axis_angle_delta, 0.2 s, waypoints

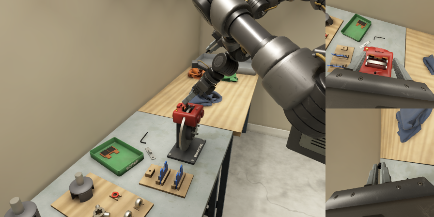R 673 -197 412, 75 5 -66, -56 -47 -68, 11. L 565 77 275, 61 24 -75, 37 -93 1, 76. Base. Camera -22 751 687, 66 -59 -46, -68 -74 -3

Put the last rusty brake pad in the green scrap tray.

right position: 0.1 0.1 -0.1; rotation: -0.72 0.69 0.01 0.1; gripper: 0.0
left position: 0.7 0.3 -2.3; rotation: 0.58 0.51 0.63 0.7; gripper: 7.5
base: 0.0 0.0 0.0
